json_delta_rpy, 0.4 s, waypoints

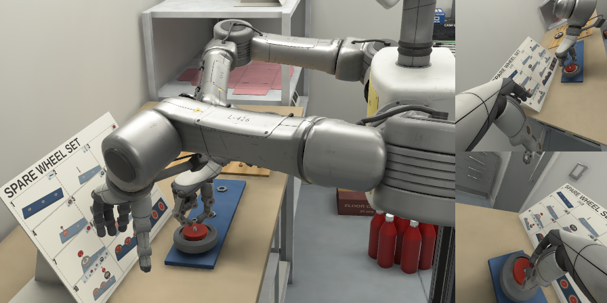R 495 125 75, 3 3 -100, 79 61 4, 1, tips 18 38 122, 19 62 123, 7 48 68, -11 46 60. L 501 444 231, 0 0 -100, -71 70 0, 104, tips 9 10 133, 25 -112 135, 6 -113 135, -11 -113 131. Base. Camera 190 1121 708, 20 -89 -41, -98 -20 -4

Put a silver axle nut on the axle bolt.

{"right": {"position": {"x": 0.0, "y": -0.2, "z": -6.9}, "rotation": {"roll": -0.1, "pitch": 0.0, "yaw": -0.7}, "thumb": {"thumb_x": 0.0, "thumb_y": 9.0, "thumb_z": -3.0}, "index": {"index_x": 1.2, "index_y": -9.0, "index_z": -4.1}, "middle": {"middle_x": 0.0, "middle_y": 0.0, "middle_z": -0.1}, "ring": {"ring_x": 0.0, "ring_y": -0.4, "ring_z": 0.3}}, "left": {"position": {"x": 0.1, "y": -0.6, "z": -0.1}}, "base": {"forward": 0.2, "left": 0.6, "turn_left": 0.0}}
